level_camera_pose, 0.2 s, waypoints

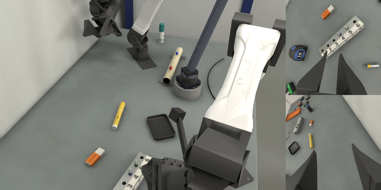R -187 444 921, -25 44 -86, -89 25 38, 75. L 18 483 341, -55 76 35, 84 51 19, 26. Camera 613, 0 63 78, 100 0 0
R453611480475544414411525538075 L505621335445576535584551519026

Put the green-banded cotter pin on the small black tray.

L503621337450581531584554491027
